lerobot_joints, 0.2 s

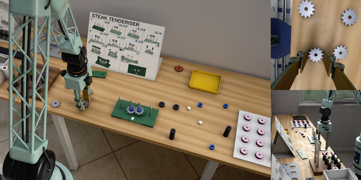R joints -4 26 141 1 13 96, 500 31 26, 0 0 -100, 100 -4 0, 50. Torso joints 19. Base. Camera -312 -502 1265, 61 19 -77, 31 -95 1
{"j1.pos": -3.7, "j2.pos": 25.7, "j3.pos": 141.4, "j4.pos": 0.5, "j5.pos": 12.9, "j6.pos": 95.5, "grip.pos": 28, "t1.pos": 18.6, "forward.pos": 0.0, "left.pos": 0.0, "turn_left.pos": 0.0}

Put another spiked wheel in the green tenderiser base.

{"j1.pos": -3.7, "j2.pos": 24.9, "j3.pos": 141.2, "j4.pos": 0.4, "j5.pos": 13.8, "j6.pos": 95.7, "grip.pos": 22, "t1.pos": 18.7, "forward.pos": 0.0, "left.pos": 0.1, "turn_left.pos": 0.0}
